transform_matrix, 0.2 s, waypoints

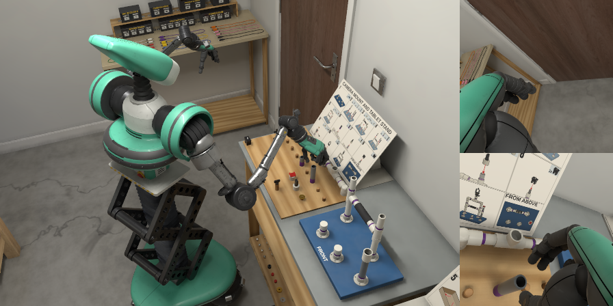R 416 -489 133, 1 -1 -100, 42 -91 1, 35, tips 15 22 124, 24 72 125, 6 72 125, -10 40 66, -21 39 59. L 533 157 307, 0 0 -100, -100 0 0, 96, tips 15 12 123, 21 -106 124, 4 -106 125, -13 -107 122, -28 -104 102. Base. Camera -707 -1075 1298, 55 51 -66, 63 -77 -7
right matrix: 0.907 0.421 0.007 0.416 0.421 -0.907 -0.007 -0.489 0.004 0.009 -1.000 0.133; gripper: 0.035; thumb: 0.015 0.022 0.124; index: 0.024 0.072 0.125; middle: 0.006 0.072 0.125; ring: -0.010 0.040 0.066; little: -0.021 0.039 0.059
left matrix: 0.000 -1.000 -0.002 0.533 -1.000 0.000 0.000 0.157 0.000 0.002 -1.000 0.307; gripper: 0.096; thumb: 0.015 0.012 0.123; index: 0.021 -0.106 0.124; middle: 0.004 -0.106 0.125; ring: -0.013 -0.107 0.122; little: -0.028 -0.104 0.102
base: 0.000 0.000 0.000

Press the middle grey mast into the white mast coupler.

right matrix: 0.908 0.419 0.009 0.417 0.419 -0.908 -0.003 -0.488 0.007 0.007 -1.000 0.130; ring: -0.011 0.040 0.067
left matrix: 0.000 -1.000 -0.002 0.533 -1.000 0.000 -0.001 0.157 0.001 0.002 -1.000 0.307
